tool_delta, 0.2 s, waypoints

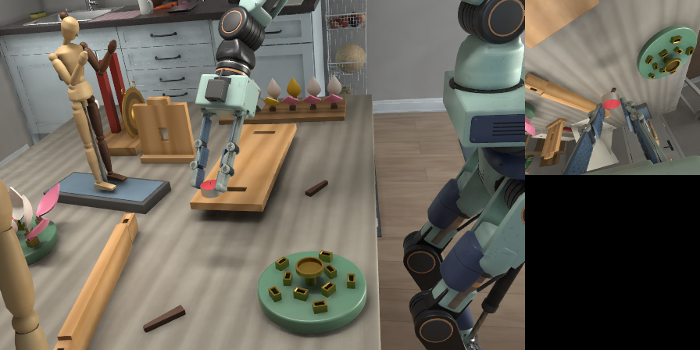R -133 389 767, -27 77 -58, 91 1 -42, 36. Base. Camera 564, -5 46 89, 99 10 0

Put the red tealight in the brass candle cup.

R490557509492500491495
